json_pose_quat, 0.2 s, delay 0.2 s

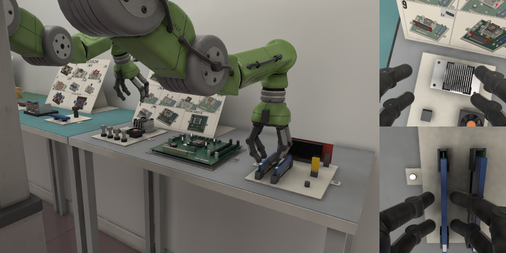R 478 -244 924, 0 0 -100, 1 -100 0, 17, tips 18 -16 147, 18 16 147, -18 16 146, -18 -17 146. L 566 335 1022, 42 8 -90, 18 -98 0, 70, tips 18 43 147, 18 -43 146, -18 -42 147, -18 43 146. Base. Camera -232 -488 1192, 79 56 -25, 58 -82 1
{"right": {"position": [0.478, -0.244, 0.924], "rotation": [0.001, -1.000, -0.007, -0.001], "gripper": 0.017, "thumb": [0.018, -0.016, 0.147], "index": [0.018, 0.016, 0.147], "middle": [-0.018, 0.016, 0.146], "ring": [-0.018, -0.017, 0.146]}, "left": {"position": [0.566, 0.335, 1.022], "rotation": [0.021, -0.972, -0.086, -0.218], "gripper": 0.070, "thumb": [0.018, 0.043, 0.147], "index": [0.018, -0.043, 0.146], "middle": [-0.018, -0.042, 0.147], "ring": [-0.018, 0.043, 0.146]}, "base": [0.000, 0.000, 0.000]}

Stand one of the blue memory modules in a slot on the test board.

{"right": {"gripper": 0.002, "thumb": [0.018, -0.008, 0.147], "index": [0.018, 0.008, 0.147], "middle": [-0.018, 0.010, 0.146], "ring": [-0.018, -0.011, 0.146]}, "left": {"index": [0.018, -0.042, 0.146], "middle": [-0.018, -0.043, 0.147], "ring": [-0.018, 0.042, 0.146]}}
